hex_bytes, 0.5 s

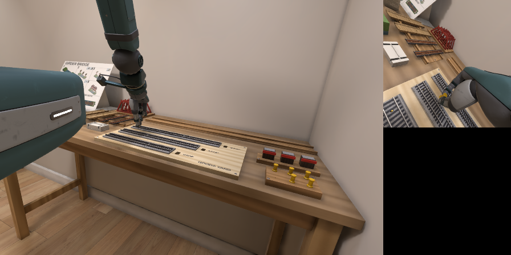R -180 174 625, 0 100 0, 10 0 99, 0, tips 15 38 123, 16 55 125, 7 45 63. Base. Camera 226, 2 27 96, 100 -8 0

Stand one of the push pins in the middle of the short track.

8387E582879982580EFFF800800800800800800800800800800800800
